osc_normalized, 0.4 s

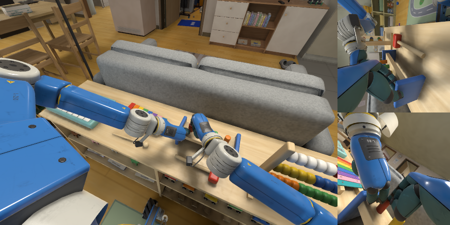R 508 74 119, 52 32 -79, 67 42 61, 0, tips 21 44 81, 18 48 125, 7 43 74. L 482 113 86, 72 -5 -69, 6 100 -1, 12, tips 15 -25 125, 21 -52 125, 4 -51 125. Camera 130 29 587, 63 25 -73, 37 -93 0

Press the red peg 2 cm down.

[-0.001, 0.000, -0.092, 0.000, 0.000, 0.000, 1.00, 0.000, 0.000, 0.000, 0.002, -0.006, 0.000, 0.000, 0.000, 0.000, 0.000, 0.000, 0.000, 0.000, 0.000, 0.000, 1.00, 0.000, 0.000, 0.000, 0.000, 0.000, 0.000, 0.000, 0.000, 0.000]
